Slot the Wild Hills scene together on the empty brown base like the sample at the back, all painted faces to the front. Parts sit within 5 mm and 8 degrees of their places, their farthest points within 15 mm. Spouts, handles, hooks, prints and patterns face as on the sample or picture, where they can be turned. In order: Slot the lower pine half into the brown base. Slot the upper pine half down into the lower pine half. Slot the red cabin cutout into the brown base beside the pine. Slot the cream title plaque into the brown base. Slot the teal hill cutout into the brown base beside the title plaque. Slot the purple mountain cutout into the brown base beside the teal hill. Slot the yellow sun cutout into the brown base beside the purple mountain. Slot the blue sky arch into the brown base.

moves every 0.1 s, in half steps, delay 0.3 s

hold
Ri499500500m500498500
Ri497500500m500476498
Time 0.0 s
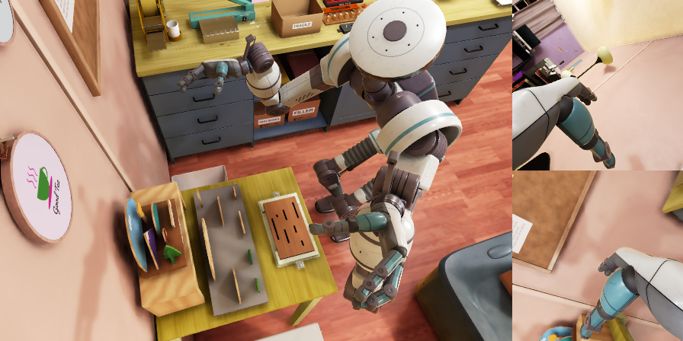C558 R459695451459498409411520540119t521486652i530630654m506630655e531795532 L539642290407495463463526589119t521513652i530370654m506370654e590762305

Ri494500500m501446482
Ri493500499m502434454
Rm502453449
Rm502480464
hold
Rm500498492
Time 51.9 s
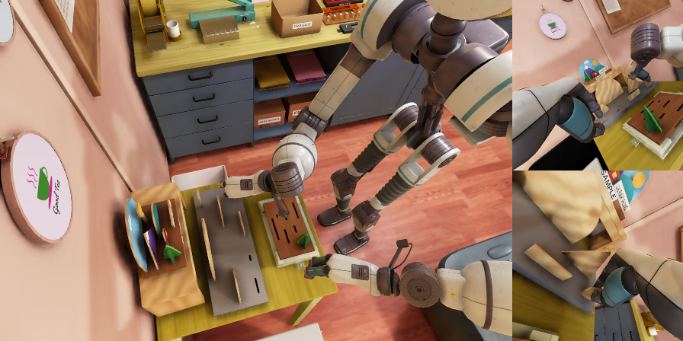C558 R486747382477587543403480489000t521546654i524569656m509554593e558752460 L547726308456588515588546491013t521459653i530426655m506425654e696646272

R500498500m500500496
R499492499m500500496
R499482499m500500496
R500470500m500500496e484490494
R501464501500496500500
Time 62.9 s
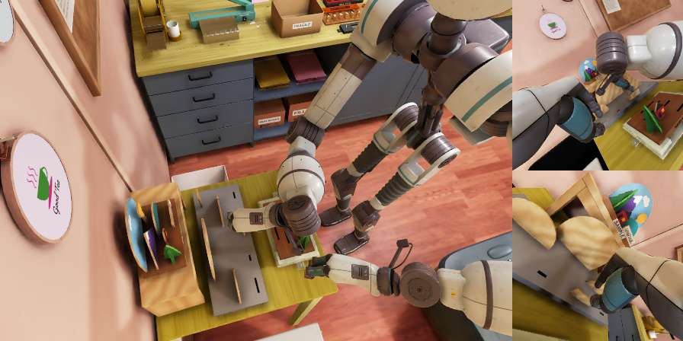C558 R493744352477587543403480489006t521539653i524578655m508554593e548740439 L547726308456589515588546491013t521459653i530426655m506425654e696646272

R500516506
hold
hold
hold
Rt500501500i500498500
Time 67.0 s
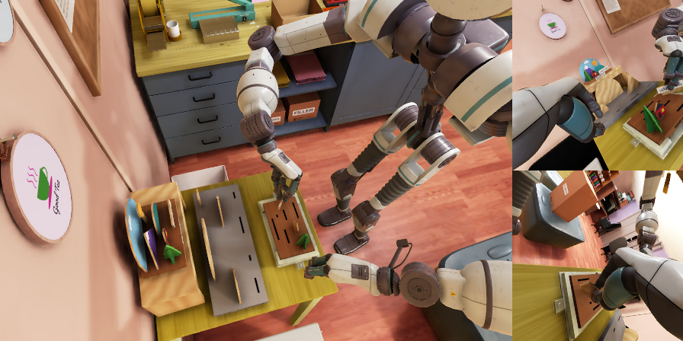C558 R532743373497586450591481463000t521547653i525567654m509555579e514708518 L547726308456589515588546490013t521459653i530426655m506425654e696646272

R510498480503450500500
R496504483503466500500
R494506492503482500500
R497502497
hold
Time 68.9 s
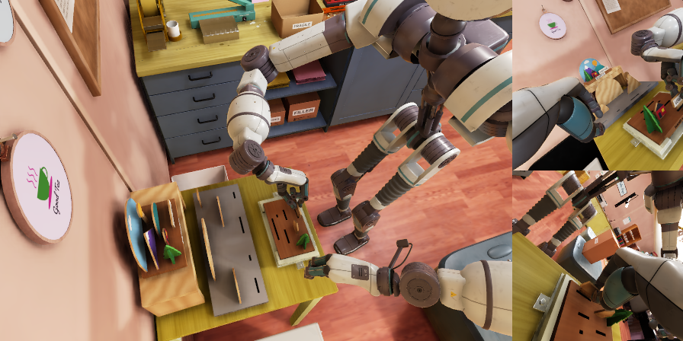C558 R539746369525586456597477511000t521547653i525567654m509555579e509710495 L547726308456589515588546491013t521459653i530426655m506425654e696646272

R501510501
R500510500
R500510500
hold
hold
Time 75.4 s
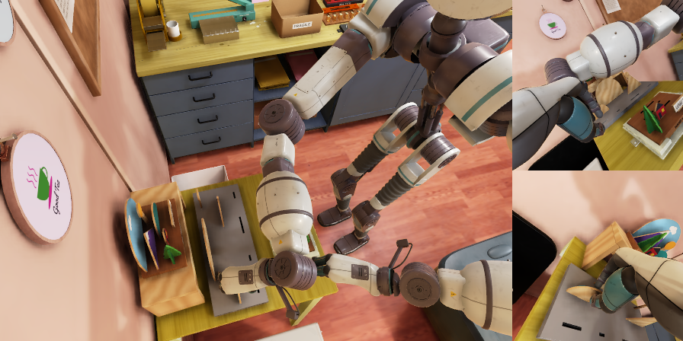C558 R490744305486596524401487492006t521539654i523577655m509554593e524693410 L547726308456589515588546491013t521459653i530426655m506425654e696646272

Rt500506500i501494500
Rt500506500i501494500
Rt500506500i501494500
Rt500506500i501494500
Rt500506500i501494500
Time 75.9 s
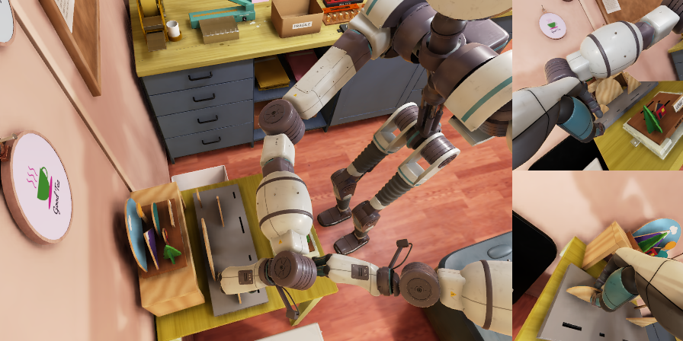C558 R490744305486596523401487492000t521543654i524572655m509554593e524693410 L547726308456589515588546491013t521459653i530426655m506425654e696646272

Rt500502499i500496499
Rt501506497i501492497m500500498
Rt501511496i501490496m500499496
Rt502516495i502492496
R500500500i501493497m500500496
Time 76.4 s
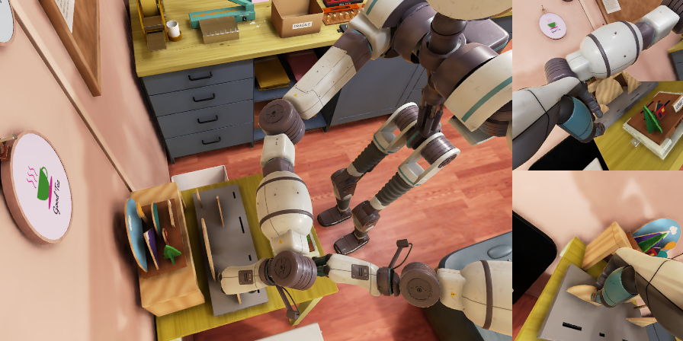C558 R490743305486596523401487492000t521545654i525565655m509554593e524693410 L547726308456588515588546491013t521459653i530426655m506425654e696646272

R500492500m500500496e493490499
R500482500t502512496i502489496m500500496e487476499
R500470500t502511496i502488495m500500496e483462498
R499460501500498500500e476456503
R498456511501480499500m500500496e458466532
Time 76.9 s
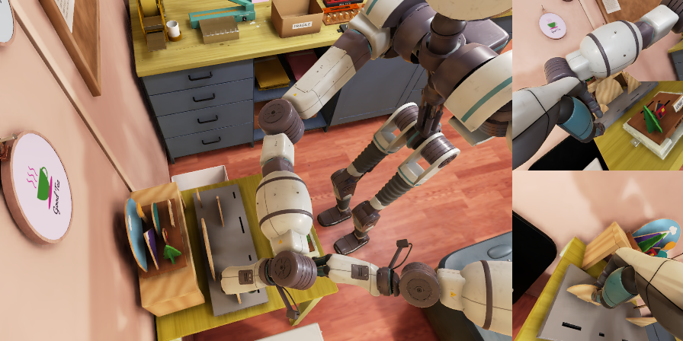C558 R490741305486596524401487491000t521548653i525568655m509553585e523691410 L547726308456588515588546491013t521459653i530426655m506425654e696646272

R496456526501460499500e440478570
R494448537499444499500i502488496m500501497e428478602
R494444546499432499500e424476620
R503452551500426497500e429478630
R514464550500426497500m500501498e439482631
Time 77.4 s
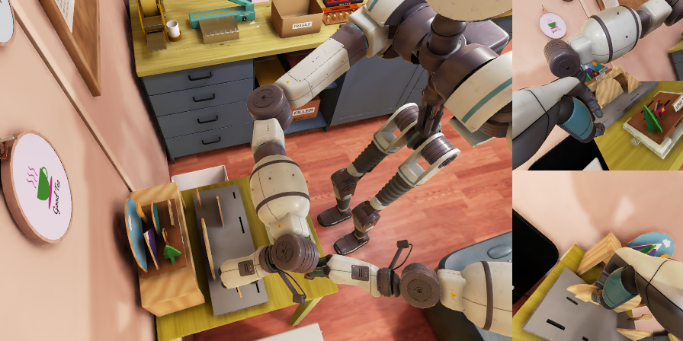C558 R489731309480596520406487468000t521548653i525568655m509554581e511683422 L547726308456588515588546491013t521459653i530426655m506425654e696646272

R528480552498426496500e452490629
R540494554498426496500e463494628
R550510558498426496500e473498626
R559520561498426496500e481498620
R566532562498424496500e486498611
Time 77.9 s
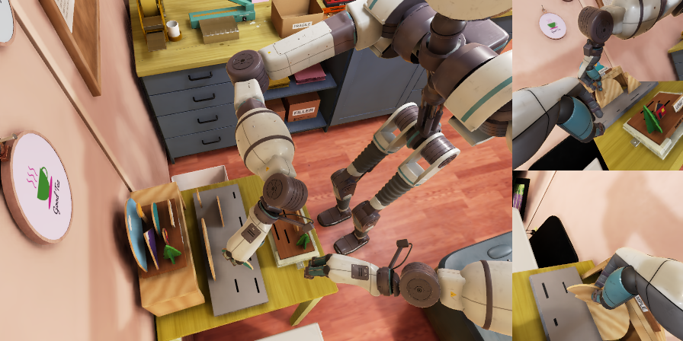C558 R494723321472596503446487417000t521548653i525568655m509555578e497678454 L547726308456588515588546491013t521459653i530426655m506425654e696646272

R570534560497424497500e490488601
R566534559498424496500
R560528556500426497500
R547522550498432496500
R536516543500438494500
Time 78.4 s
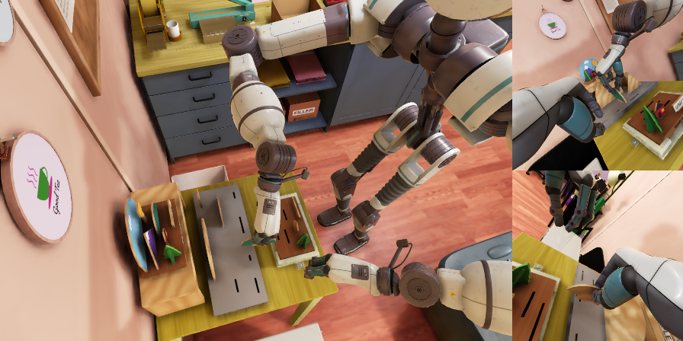C558 R512731338478596483515487402000t521548653i525568655m509555578e493675481 L547726308456588515588546491013t521459653i530426655m506425654e696646272

R528512538501442496500
R525508535500444497500
R524506533500444497500e509538514
R522504536500440497500e513556506
R521504540500432497500
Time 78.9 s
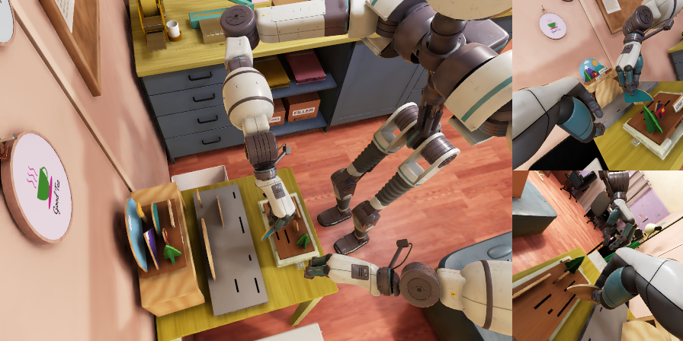C558 R521734347488596475559486420000t521548653i525568655m509555578e492668490 L547726308456588515588546491013t521459653i530426655m506425654e696646272

R518498540500426497500
R519498539500424497500
R519498536501428499500e499508456
R517500534501432499500e497498452
R513504528500444500500e498498458
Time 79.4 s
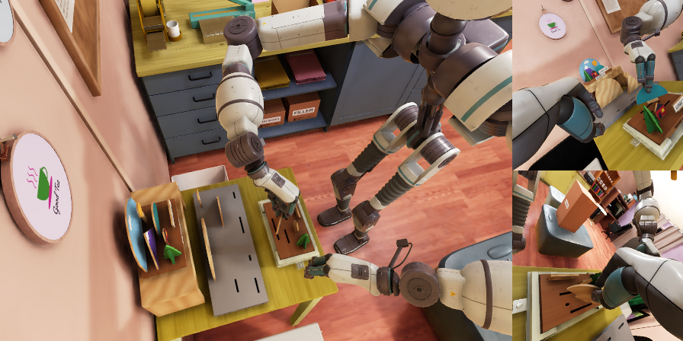C558 R527735358506596472593485468000t521548653i525568655m509555578e494679488 L547726308456589515588546490013t521459653i530426655m506425654e696646272

R508518518501462499500e502506467
R505520510503480500500
hold
hold
hold
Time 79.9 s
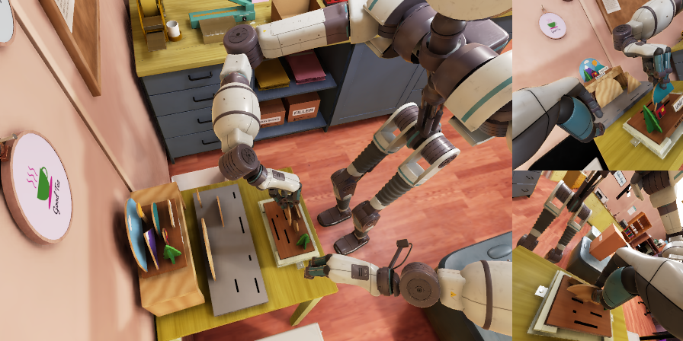C558 R530737364517596476598484508000t521548653i525568655m509555578e494679480 L547726308456588515588546491013t521459653i530426655m506425654e696646272

hold
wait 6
R500502500
R497506500497500497500
R496508499494500497500
R496510499
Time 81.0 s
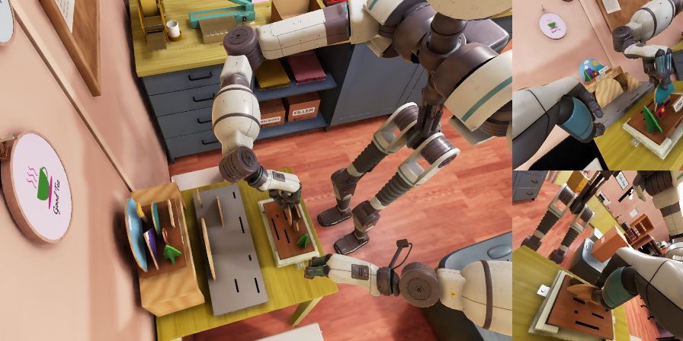C558 R530737364517596477598484509000t521548653i525568655m509555578e494679480 L547726308456588515588546491013t521459653i530426655m506425654e696646272

R499508499499500499500
R500510500
R500510500
R500510500
R501510501
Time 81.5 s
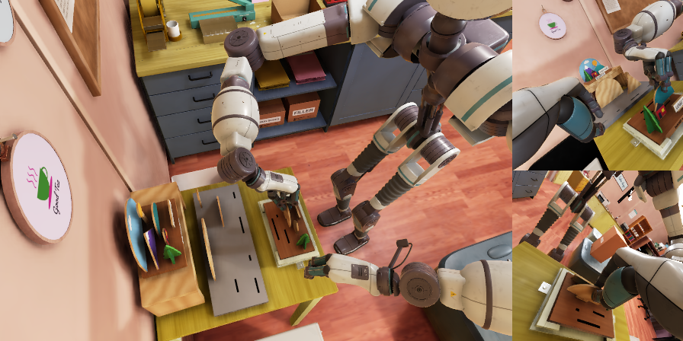C558 R530740364519595474598483509000t521548653i525568655m509555578e495682481 L547726308456589515588546491013t521459653i530426655m506425654e696646272

hold
hold
Rt503510497i502487496
hold
R499502499
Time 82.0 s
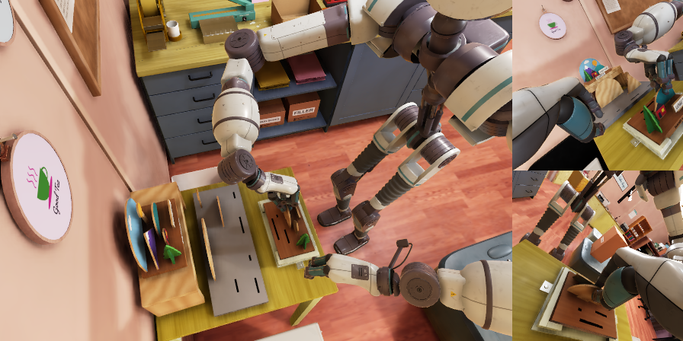C558 R530741364519595474598483509000t521548653i525568655m509555578e495683481 L547726308456589515588546491013t521459653i530426655m506425654e696646272

R499506499
R500508500
R500510500
R500510500
R500510500501500499500
R499508501
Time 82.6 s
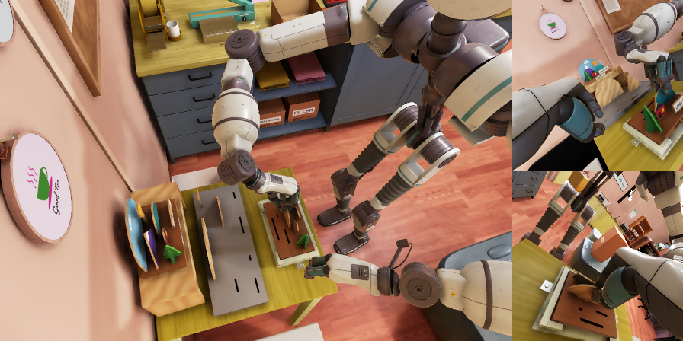C558 R530742364519595474598483509000t521548653i525567655m509555578e495683481 L547726308456589515588546491013t521459653i530426655m506425654e696646272

hold
R499508501501500501500
hold
hold
Rt502507498i501492497
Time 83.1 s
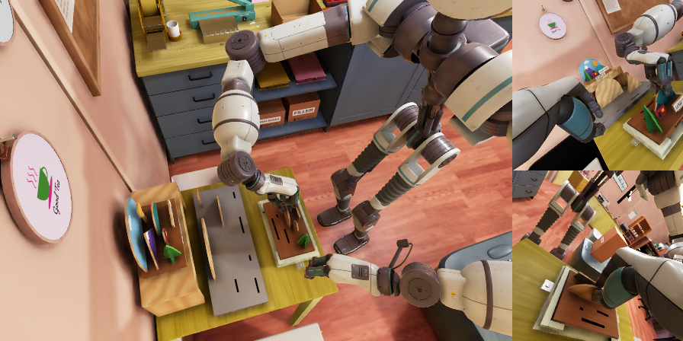C558 R530743364519595475598483509000t521548653i525567655m509555578e496684480 L547726308456588515588546491013t521459653i530426655m506425654e696646272

R499506501t500502500i500498500
R500504500t500499500i500501500
R500502500
Rt501499500i500500499
R500494500t501499500i500501500
R499476501t501496500i500503500e493484505
R499460504500504500500t501491500i499509499m500499505e491476513
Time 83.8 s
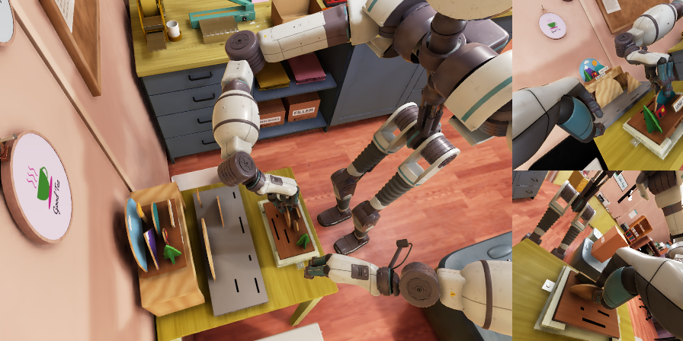C558 R530743364519595475598483509000t520547653i524570656m509555578e496684480 L547726308456589515588546491013t521459653i530426655m506425654e696646272

R503470511499518501500i499508499e495482539
R508492518500534503500t500496500i499505500m500499510
R504508525499544504500
R502512528497548506500m500501505
R499514528496550504500m500500503e512494589
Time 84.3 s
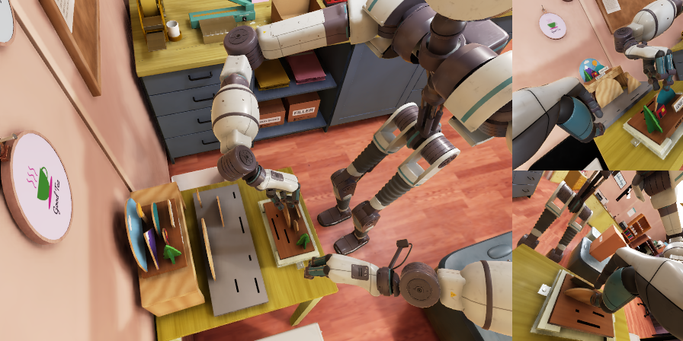C558 R530738365516595474599484501007t521538653i524577655m509554583e494680487 L547726308456588515588546491013t521459653i530426655m506425654e696646272

R499512528499550504500m499500503
R501510523499550504500
R508508515497548506500m500500502
R513504509497548506500
R516500503497550506500
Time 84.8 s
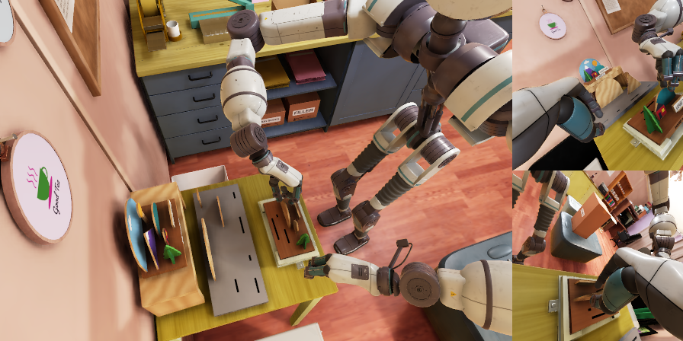C558 R529741372499595470591489459007t521538653i523578655m509554591e497678507 L547726308456588515588546491013t521459653i530426655m506425654e696646272

R521498497497550506500
R525496490497548506500
R529494486497548506500
R529492483497548506500
R529492480499548507500e515566468
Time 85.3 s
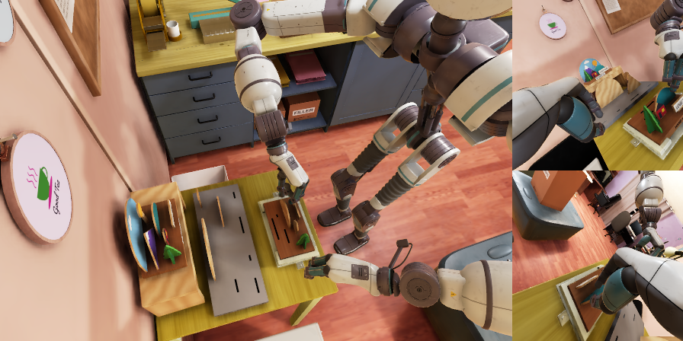C558 R532741373481595474565492424007t521538653i523578655m509554593e499678514 L547726308456588515588546491013t521459653i530426655m506425654e696646272

R526494480498546509500e515566460
R520506483497536506500e516562464
R514522491499524504500
R504518496
hold
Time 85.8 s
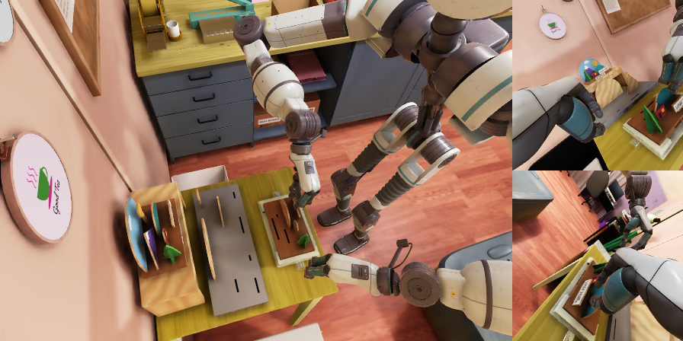C558 R539740369468593484527493404007t521538653i523578655m509554593e503694507 L547726308456589515588546491013t521459653i530426655m506425654e696646272

hold
hold
R500502500
hold
R500500500500502500500
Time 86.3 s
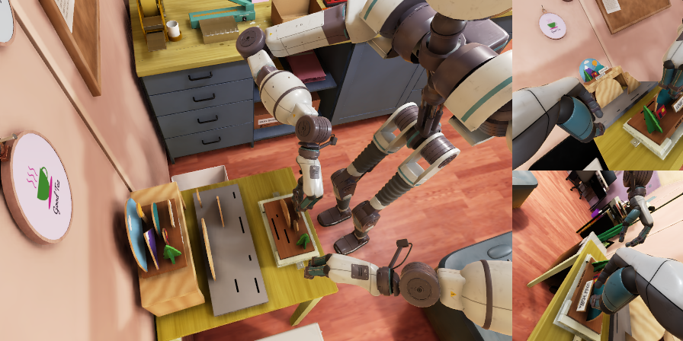C558 R540742368465593485523493403007t521538653i523578655m509554593e504698505 L547726308456589515588546491013t521459653i530426655m506425654e696646272

R500500500
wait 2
R500502500
R499506499
R499510499499500501500
R500510497
R500510500
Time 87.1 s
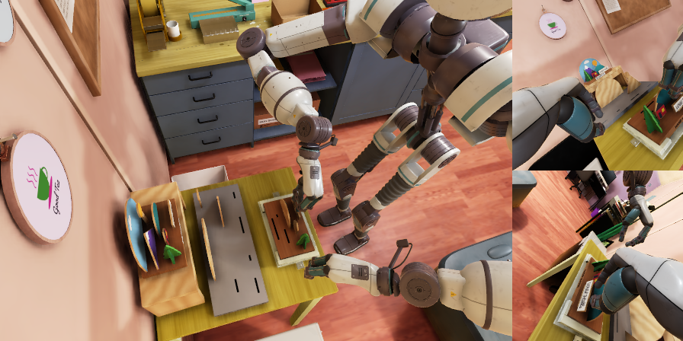C558 R540742368465593485522493403007t521538653i523578655m509554593e505698505 L547726308456588515588546491013t521459653i530426655m506425654e696646272

R500508500
R500510500
R500510500
R500500500
Rt503499501
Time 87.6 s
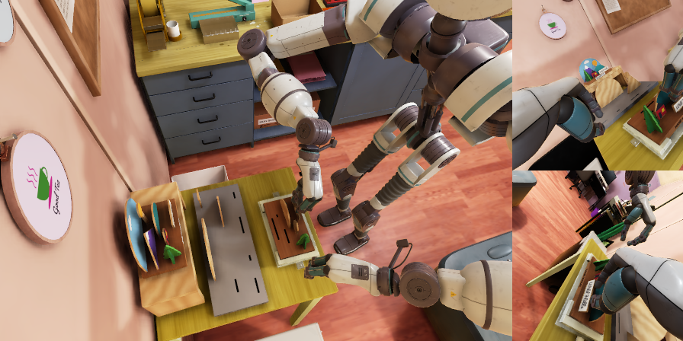C558 R540744368465592485522492403006t520539653i523578655m509554593e505700505 L547726308456588515588546491013t521459653i530426655m506425654e696646272

hold
hold
hold
hold
hold
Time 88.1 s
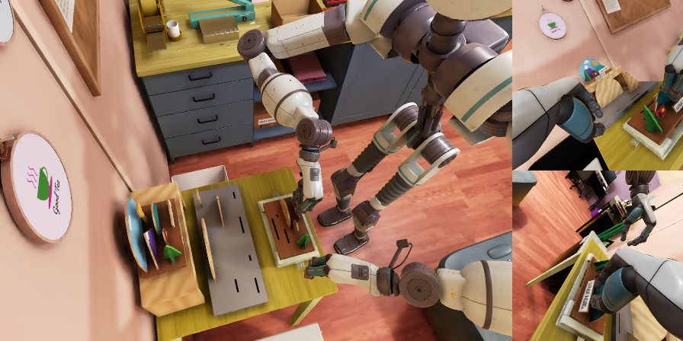C558 R540744368465592485522493403007t521539653i523578655m509554593e505700505 L547726308456589515588546491013t521459653i530426655m506425654e696646272

R495488509500506500500
R491474522500514500500
R485468543497528503500
R481472561499540504500t499500500
R469476558499550504500
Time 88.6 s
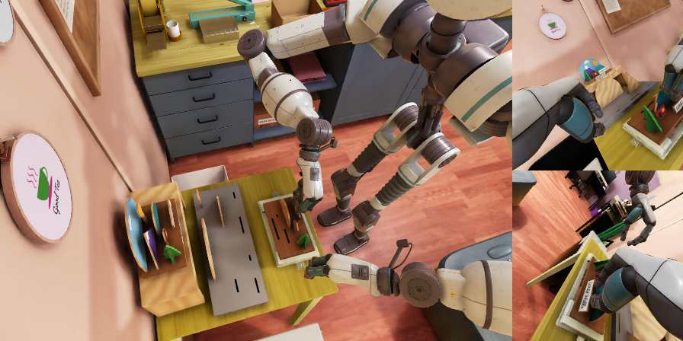C558 R539743369464592486519493402007t522539654i523578655m509554593e505699507 L547726308456589515588546491013t521459653i530426655m506425654e696646272

R458476543499554507500e510518498
R447480517499554507500e501520469
R437480495499554507500e497522444
R429484480500556506500e496524424
R426482469499556507500e494520411
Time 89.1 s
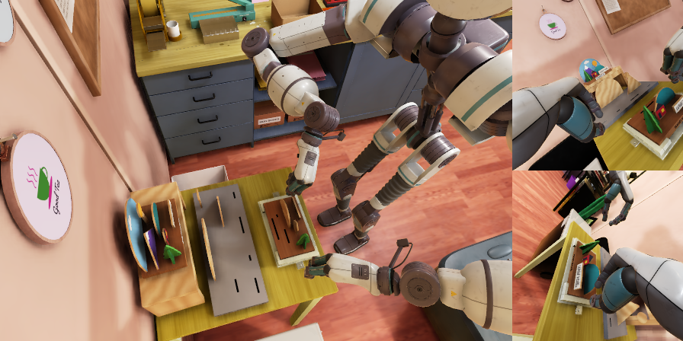C558 R531736382458591500480491402007t521538654i523578655m509554593e509704510 L547726308456588515588546491013t521459653i530426655m506425654e696646272

R423482460499554507500e495516401
R420484455500554508500e496512397
R418482451500556508500e496506394
R421484451499554507500e497500398
R436488461499542507500
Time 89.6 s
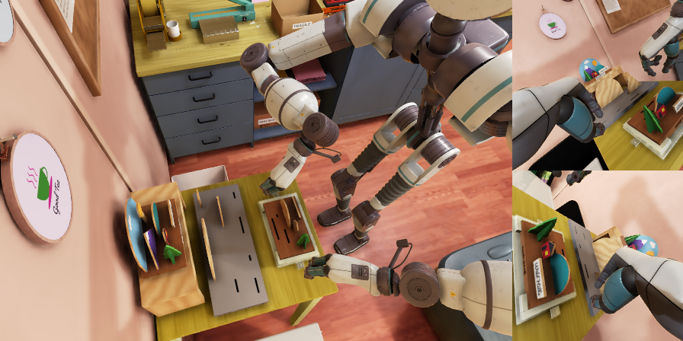C558 R512731377460590519438488423007t521538654i523578655m509554593e508709489 L547726308456589515588546490013t521459653i530426655m506425654e696646272

R455490473500528506500
R465492479499522504500e484468458
R466490481499520504500e455414463
R464490481499522504500e437366462
R455488478500528503500e441346452
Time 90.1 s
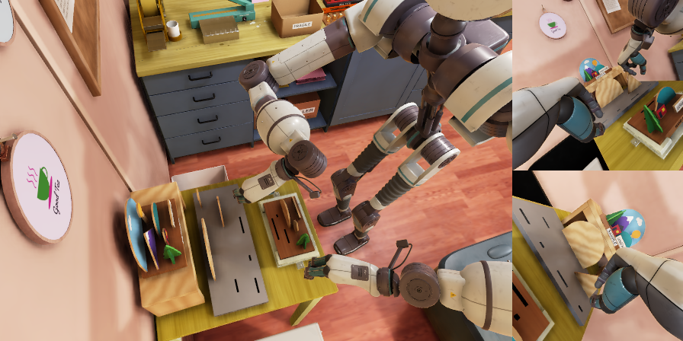C558 R495728367467588533413485453007t521538654i523578655m509554593e507707470 L547726308456589515588546491013t521459653i530426655m506425654e696646272

R445484478499534501500e457354443
R444478482497534503500e473376443
R451480489497532503500e486406455
R463484496499524501500e493436469
R480490498e498466485
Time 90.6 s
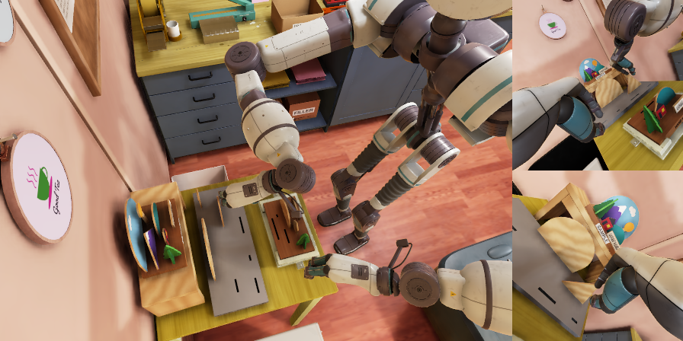C558 R484725363472587540405481474007t521538654i523578655m509554593e494672457 L547726308456589515588546491013t521459653i530426655m506425654e696646272

R493500502499504499500e500492497
hold
R500498500500500500500
hold
hold
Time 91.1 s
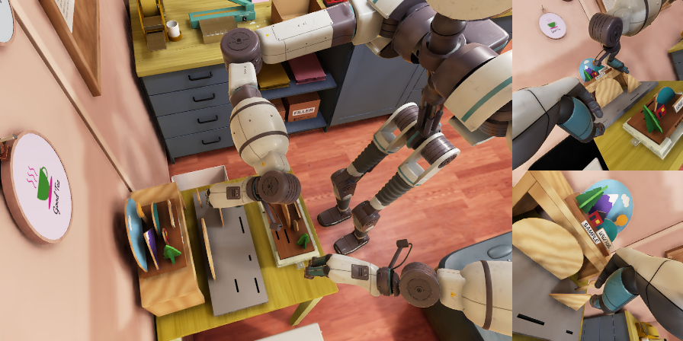C558 R478723362477587543403480489007t521538654i523578655m509554593e493663453 L547726308456588515588546491013t521459653i530426655m506425654e696646272

hold
hold
hold
R490514505e497488503
R484530509e495476503
R481542515e495474506
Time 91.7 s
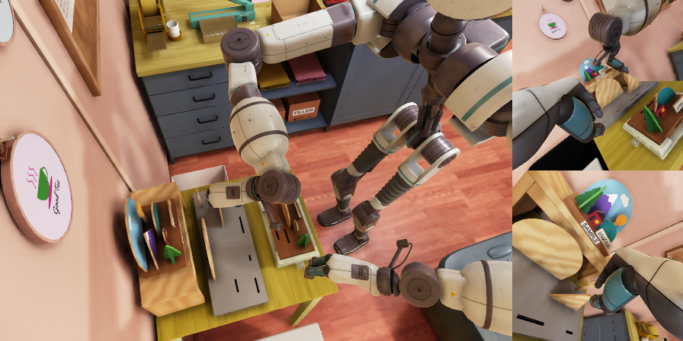C558 R478723362477587543403480488007t521538654i523578655m509554593e493663453 L547726308456588515588546491013t521459653i530426655m506425654e696646272

R487548518e496480504
R491542516e499494507
R496534513e499506507
R499518507e500508506
hold
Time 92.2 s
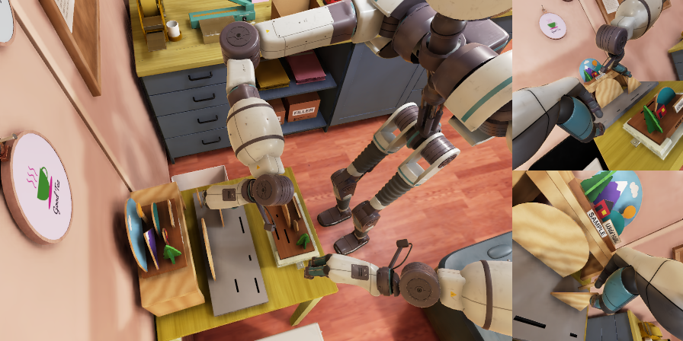C558 R475734366477587543403480488007t521538654i523578655m509554593e493659454 L547726308456589515588546491013t521459653i530426655m506425654e696646272

R499498499500498500500
hold
hold
Rt500503500i500497500
Rt500506500i501494500
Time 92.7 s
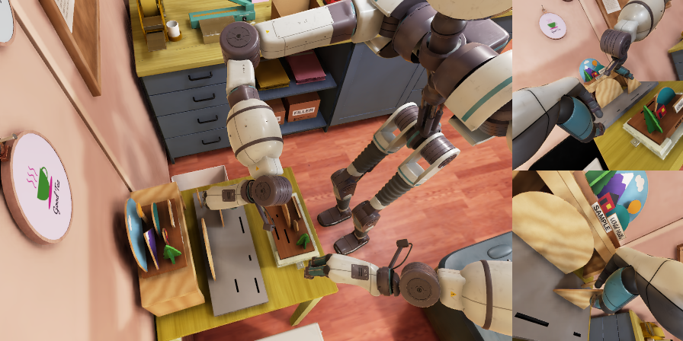C558 R475735366477587543403481487007t521538654i523578655m509554593e493660455 L547726308456589515588546491013t521459653i530426655m506425654e696646272

Rt500506500i501494500
Rt500506500i501494500
Rt500506500i501494500
Rt500506500i501494500
R500498500t500502499
R500492500t501505498i501494498m500500499
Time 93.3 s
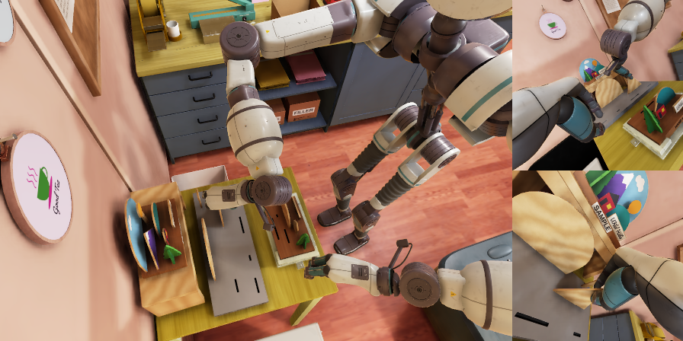C558 R475735366477587543403481487000t521546654i524571655m509554593e493659455 L547726308456589515588546491013t521459653i530426655m506425654e696646272

R500482500t501510496i501490496m500500496
R500470500t501513495i501489495e497466497
R503464500500498500500m500500496e496444496
R511470502500480500500t501512496i502487495m500500496e492444515
R520482507501460499500t502512497i502487496m500500496e490458544
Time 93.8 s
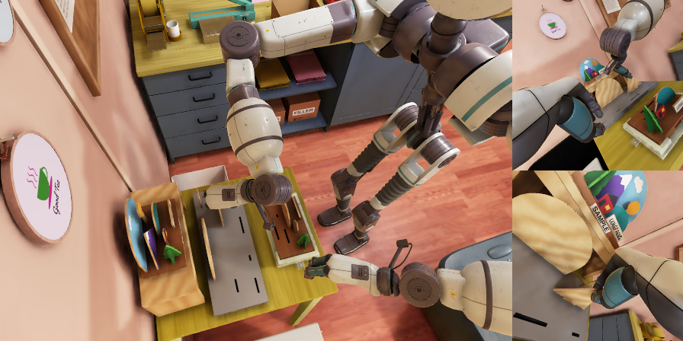C558 R474733366477587543403481487000t521548653i525568655m509554590e492657455 L547726308456589515588546491013t521459653i530426655m506425654e696646272

R525488514501444499500m500500496e487462572
R526486516499434499500e488464591
R531490517499428499500m500500496e489480608
R532488515499426499500e494482618
R535492512499426499500m500500497e499478615
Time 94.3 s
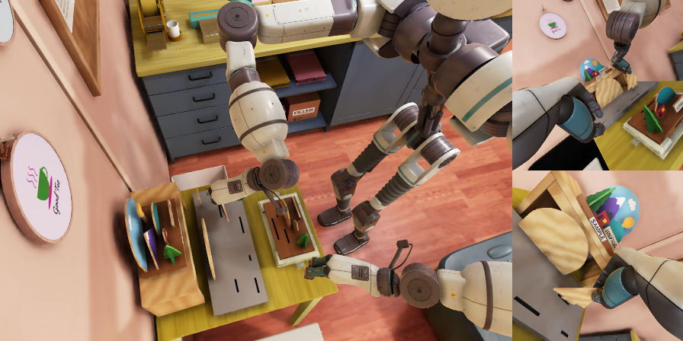C558 R478727367465587535411481458000t521548653i525568655m509554584e490645467 L547726308456588515588546491013t521459653i530426655m506425654e696646272

R535490509499424499500m500501498e507472606
R538496502500424497500e510476600
R540496498500426497500e512476589
R541498491499426499500e512474570
R543500485499424499500e511470550
